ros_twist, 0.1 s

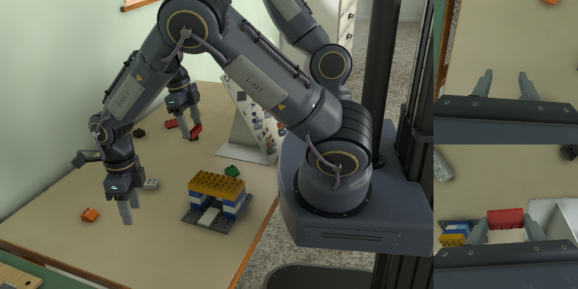R 433 -123 128, -19 5 -98, -23 -97 0, 62. L 503 199 80, 0 0 -100, 9 -100 0, 47. Base. Camera 141 846 639, 20 -85 -49, -98 -18 -7

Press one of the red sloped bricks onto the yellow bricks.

right_twist: {linear: {x: -0.064, y: 0.268, z: 0.011}, angular: {x: 0.02, y: -0.02, z: -0.06}}
right_gripper: {position: 0.053}
left_twist: {linear: {x: 0.000, y: 0.000, z: 0.000}, angular: {x: 0.00, y: 0.00, z: 0.00}}
left_gripper: {position: 0.047}
cmd_vel: {linear: {x: 0.000, y: 0.000}, angular: {z: 0.00}}
